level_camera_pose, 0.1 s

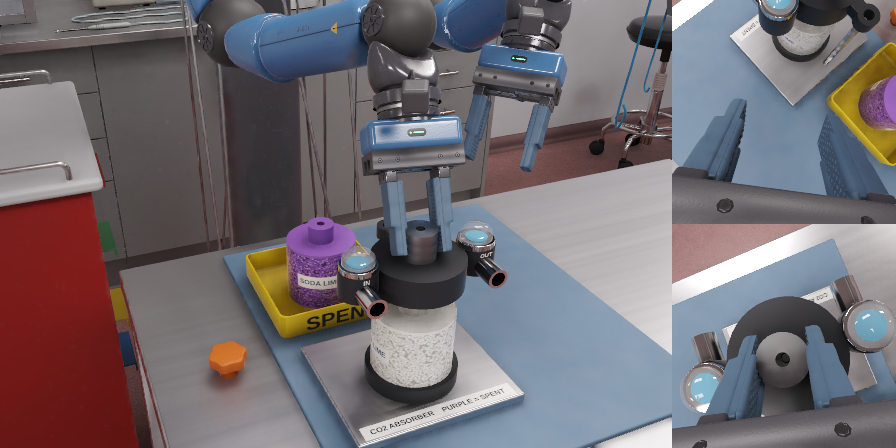R 85 363 615, 9 86 -51, -98 0 -19, 35. L 191 333 766, -27 84 -48, -88 0 48, 59. Base. Camera 555, 0 49 87, 100 0 0
R521591404509586449402500481035 L548583442473584452412500548059 B500500500

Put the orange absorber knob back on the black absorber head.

R521594404510585449402500481024
